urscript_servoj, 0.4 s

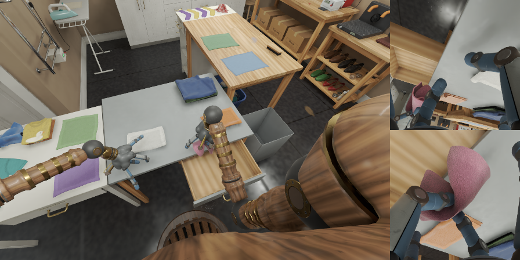R joints 12 -2 -12 122 0 -112 -2, 525 -244 951, 14 0 -99, 99 1 14, 2, tips 0 -13 175, 116 0 177, -11 9 175, -116 0 177. L joints 59 69 -123 105 81 -43 -65, 549 139 899, 0 -50 -87, 34 81 -47, 50, tips 0 35 179, 143 0 160, 0 -35 179, -146 0 157. Torso joints 532. Base. Head -20 56. Camera 103 -23 1764, 52 -19 -83, -34 -94 0
servoj([0.2173, -0.0413, -0.2014, 2.1357, -0.0067, -1.9507, -0.0324]) # right
rq_move(252) # right
set_thumb([0.000, -0.013, 0.175]) # right
set_index([0.116, 0.000, 0.177]) # right
set_middle([-0.011, 0.009, 0.175]) # right
set_ring([-0.116, 0.000, 0.177]) # right
servoj([1.0346, 1.2042, -2.1385, 1.8288, 1.4179, -0.7477, -1.1379]) # left
rq_move(190) # left
set_thumb([0.000, 0.035, 0.179]) # left
set_index([0.143, 0.000, 0.160]) # left
set_middle([0.000, -0.035, 0.179]) # left
set_ring([-0.146, 0.000, 0.157]) # left
set_torso([0.532])
set_base([0.000, 0.000, 0.0000])
set_head([-0.3480, 0.9772])

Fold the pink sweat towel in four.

servoj([0.2174, -0.0407, -0.2013, 2.1354, -0.0061, -1.9519, -0.0320]) # right
rq_move(255) # right
set_thumb([0.000, 0.010, 0.158]) # right
set_middle([0.000, -0.026, 0.145]) # right
set_index([0.147, 0.000, 0.156]) # left
set_base([0.000, 0.000, -0.0001])
set_head([-0.3458, 0.9772])
